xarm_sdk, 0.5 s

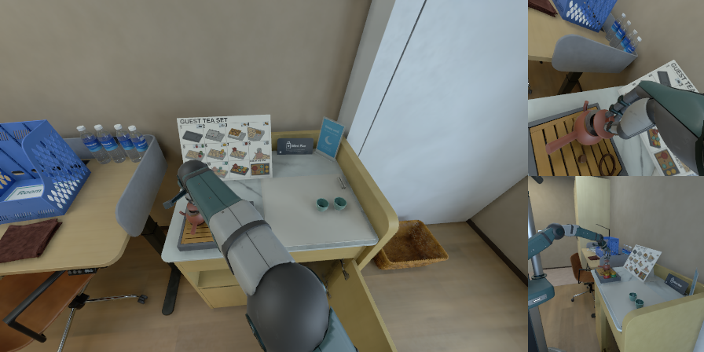R -21 744 148, 2 0 -100, -11 99 0, 5, tips 16 33 125, 25 53 126, 6 53 125. Base. Head 60 45. Camera -20 244 695, 35 62 -70, 87 -50 0
arm.set_servo_cartesian([-20.6, 743.9, 148.0, -180.0, 1.1, -173.5])
arm.set_gripper_position(44)
arm.move_thumb(15.6, 33.0, 124.6)
arm.move_index(24.8, 53.3, 126.0)
arm.move_middle(6.5, 52.6, 124.8)
base.move(0.0, 0.0, 0.0)
head.move(60.1, 44.6)

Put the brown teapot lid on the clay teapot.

arm.set_servo_cartesian([-27.8, 747.9, 141.0, -179.9, 1.1, -173.0])
arm.set_gripper_position(0)
arm.move_thumb(17.6, 40.4, 122.5)
arm.move_index(22.7, 46.5, 123.8)
arm.move_middle(6.3, 50.5, 123.7)
base.move(0.1, 0.0, 0.0)
head.move(60.0, 44.6)
